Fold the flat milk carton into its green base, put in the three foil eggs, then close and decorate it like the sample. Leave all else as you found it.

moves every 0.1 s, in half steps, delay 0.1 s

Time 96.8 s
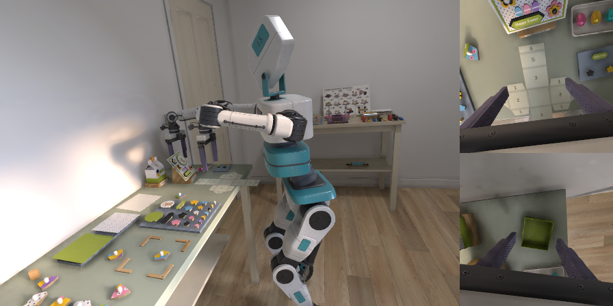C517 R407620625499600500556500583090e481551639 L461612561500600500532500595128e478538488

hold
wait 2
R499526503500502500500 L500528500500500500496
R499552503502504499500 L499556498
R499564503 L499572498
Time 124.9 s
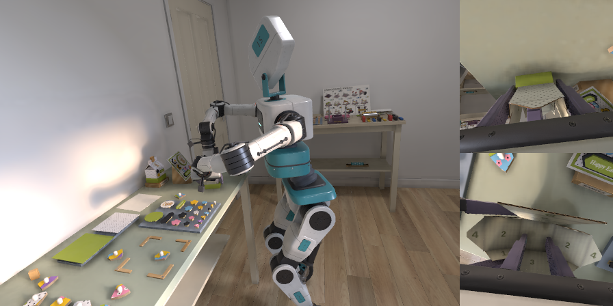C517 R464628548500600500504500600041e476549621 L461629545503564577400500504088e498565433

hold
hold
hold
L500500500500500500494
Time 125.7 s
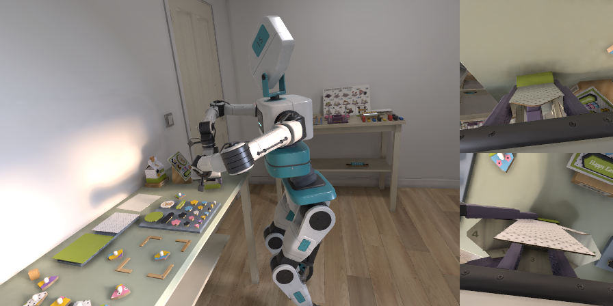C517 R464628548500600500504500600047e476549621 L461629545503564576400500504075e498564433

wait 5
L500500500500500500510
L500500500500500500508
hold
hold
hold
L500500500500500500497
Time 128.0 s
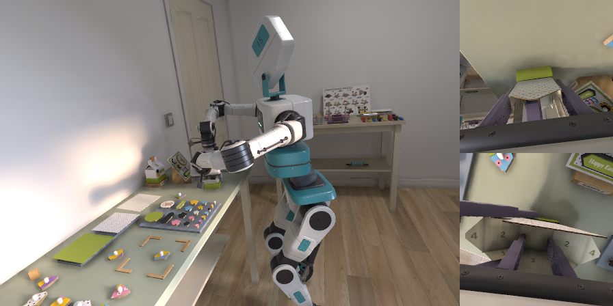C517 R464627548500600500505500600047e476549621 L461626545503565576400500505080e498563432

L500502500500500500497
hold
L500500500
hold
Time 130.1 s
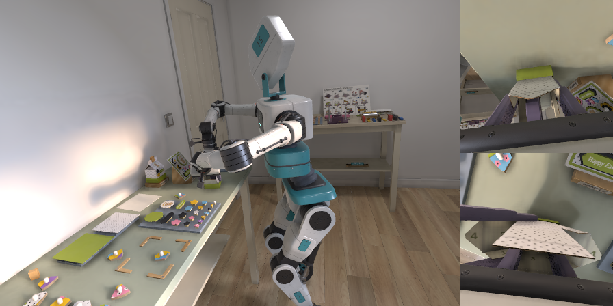C517 R464629549499600495505505600047e477550626 L462626546503565576400500505077e497562433

hold
L500502500
L498514501
L499526503e493506508
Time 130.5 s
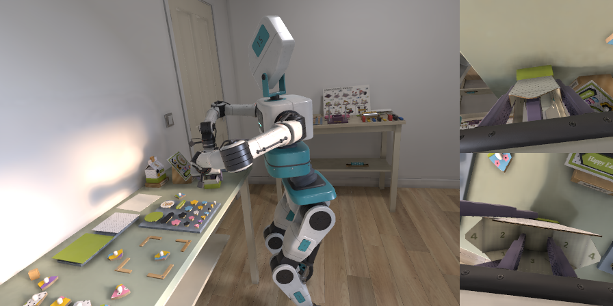C517 R464629549500600494505506600047e477550626 L462626546503565576400499505085e497562433

L500520504
L501506502
hold
L500502500500500500494
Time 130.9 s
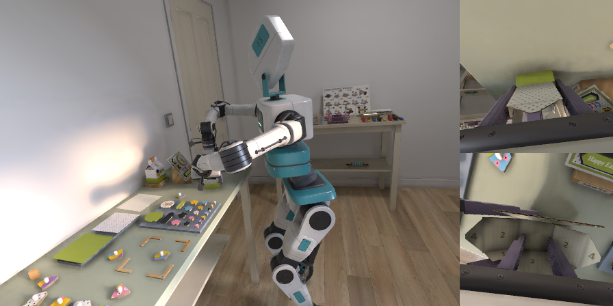C517 R464629549500600494505506600047e477550626 L461629547503564576400499505085e497563434

hold
L500500500
hold
L500500500500500500494
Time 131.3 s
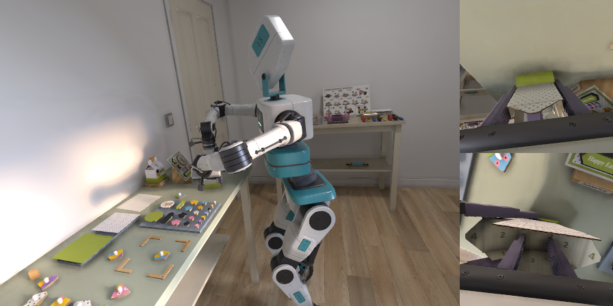C517 R464629549500600494505506600047e477550626 L462629547503564576400499505079e497563434

hold
L500500500500500500496
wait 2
R501502506
R502502512502502499500
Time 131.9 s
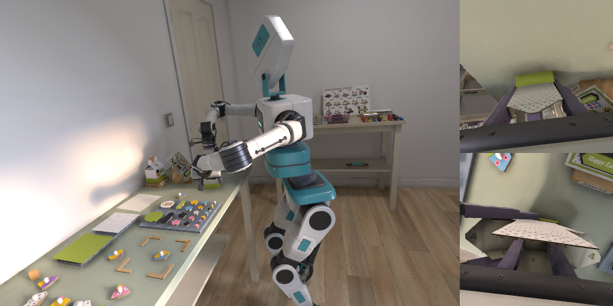C517 R464629549500600494505506600047e477550626 L461629547503564576400499505075e497563434

R502502517
R502504517504502500500
R502504517
R502504517
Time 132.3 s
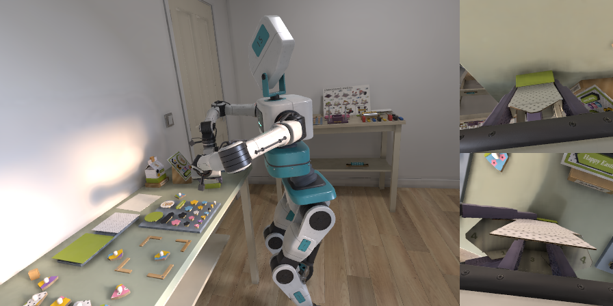C517 R464629551500600494506506600046e477550628 L462629547503564577400499505076e496563434

R501504515506500499500
R500508513509500500500 L497502490499500498500
R500510509513500500500
R499512507515502499500 L497502490
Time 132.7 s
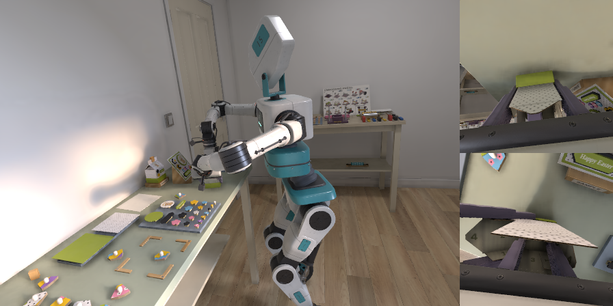C517 R464629552499600496505504600046e477550628 L462629548504564577400500505076e496564434

R499514507512502498500
R499514507
hold
hold
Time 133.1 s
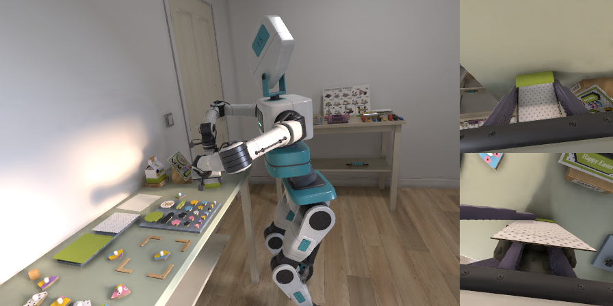C517 R464630551500600502506498600046e476549623 L462629548504563577400500505075e496564434

hold
hold
hold
hold
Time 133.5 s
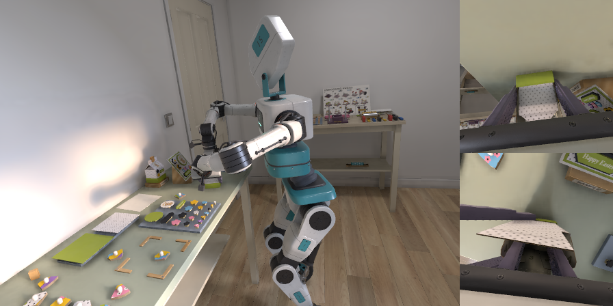C517 R464630551500600502506498600046e476550623 L462629548504563577400500505076e496564434

R501506506497500499494
R500508504496500500500
R501512502496500500500
R500514496497500499496
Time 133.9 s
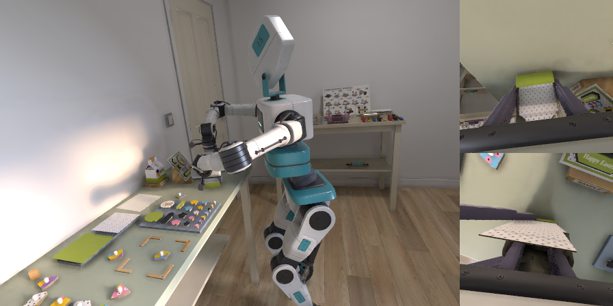C517 R464630552500600501506499600039e476550624 L462629548504564577400500505075e496564434

R501518493
R500520491
R499512494
R499508498
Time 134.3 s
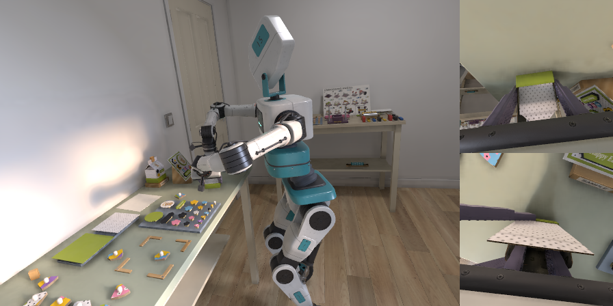C517 R464633550500600500506500600035e476552623 L462629547504564577400500505075e497564434

R499506498
R500506500
hold
R500506500
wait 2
R500474500
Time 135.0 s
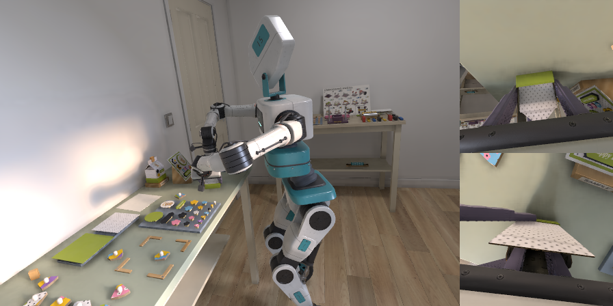C517 R464634550500600500506500600035e476552623 L462629547504564577400500505075e497564434

R500438500
R499408498
R500398500 L500500500498500501528
R500394500
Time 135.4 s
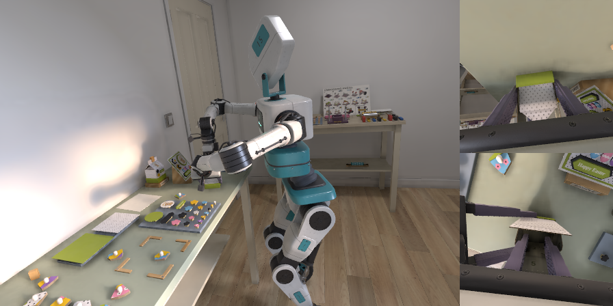C517 R464620550500600500506500600035e477547624 L462629547504564577400500505075e497564434

R499396503500502500492e513444500 L500502500500500500500
R493402513
R487418530502504499500
R474466557502510499500
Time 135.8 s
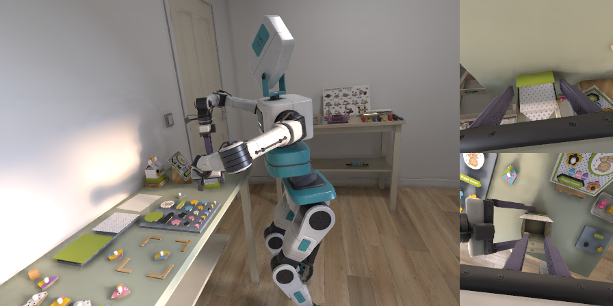C517 R463598552499600500507500600035e480535625 L462629547504564577400500505103e497564434

R464514581500516500500 L498496496
R459538592500518500500 L497476474
R459540592500516500500 L497454447
R461540591502516499500e524522562 L497440427498502501500
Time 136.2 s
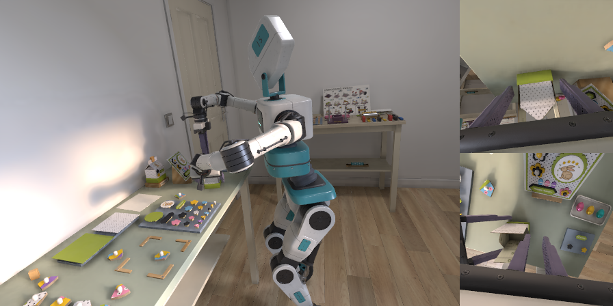C517 R455600569500600500518500598027e483537637 L461626543503564576400500505103e498563432

R461538591500516500500 L493434420495504503525
R460538590500516500500 L488438427484506509500
R461540591503516501500 L486446440475510516500
R460538590503516501500 L483454452469514519500
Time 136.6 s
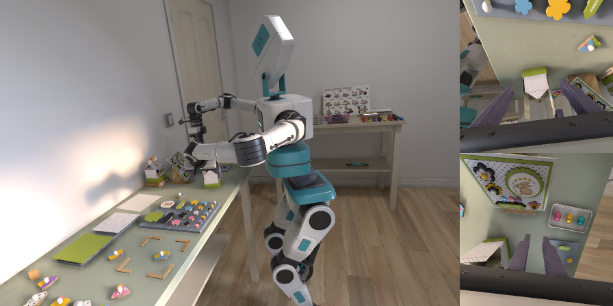C517 R447608589501600500530500595027e488543650 L459612527502570571400495508107e508556424

R463538583500514500500 L484462461469514519500
R476544556500510500500 L483466464469512519500
R487546527 L483466464469512519500
R495528507501502502500 L482466462467514520500
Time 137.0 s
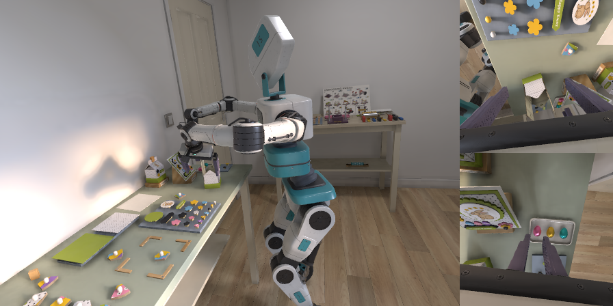C517 R440618604501600500538500592027e493548657 L456604518497585553403484520128e508547425

L480464463467514520500
L480462463469512519500
L480462463469512519500
L480464463469512519500
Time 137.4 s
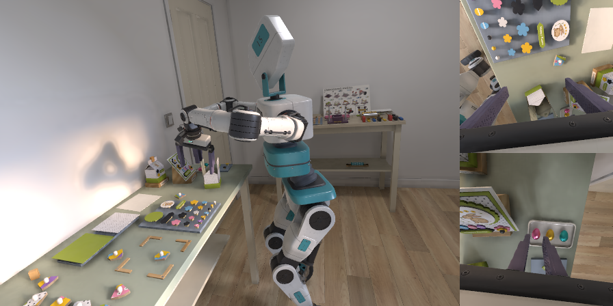C517 R440620604500600500539500592027e493550658 L452596509488594532409477534128e506539428

L480462463469512519500
L480460463469512519500
L480460463467514520500e504462516
L481460465467514520500e506462515
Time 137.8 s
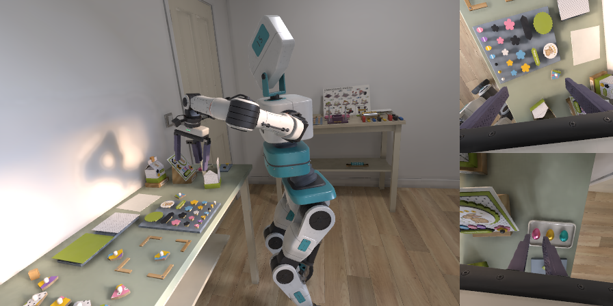C517 R440620604500600500539500592027e493550658 L447587501477597511416474548128e506532432

L481460465469512519500
L480460463469512519500
L480458463470512521500
L480456463470512521500
